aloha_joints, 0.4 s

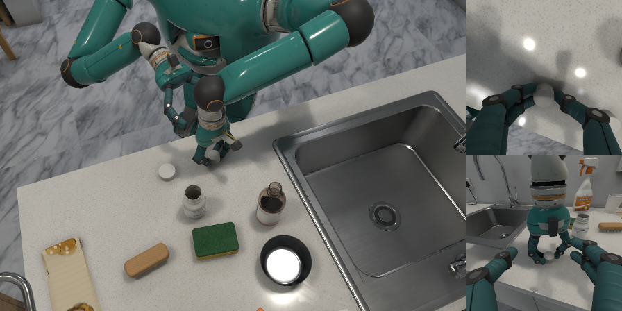R joints 78 26 -42 133 31 -72 127, 415 150 111, 45 83 -33, 88 -48 0, 84, tips 0 -51 146, 12 49 147, -12 49 147. L joints -28 147 55 106 -58 67 31, 458 205 17, -1 0 -100, 94 -34 -1, 26, tips 0 23 145, 12 -20 147, -12 -20 147. Torso joints 394. Camera 905 431 809, -50 -19 -84, -40 92 3
[-0.485, 2.563, 0.953, 1.854, -1.018, 1.177, 0.534, 0.20, 0.000, 0.023, 0.145, 0.012, -0.020, 0.147, -0.012, -0.020, 0.147, 1.364, 0.456, -0.727, 2.329, 0.548, -1.251, 2.216, 0.66, 0.000, -0.051, 0.146, 0.012, 0.049, 0.147, -0.012, 0.049, 0.147, 0.394]

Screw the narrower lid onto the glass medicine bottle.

[-0.503, 2.532, 1.012, 1.832, -1.033, 1.241, 0.631, 0.06, 0.000, 0.005, 0.138, 0.012, -0.006, 0.141, -0.012, -0.005, 0.141, 1.360, 0.454, -0.732, 2.323, 0.544, -1.245, 2.214, 0.67, 0.000, -0.052, 0.146, 0.012, 0.050, 0.147, -0.012, 0.050, 0.147, 0.395]
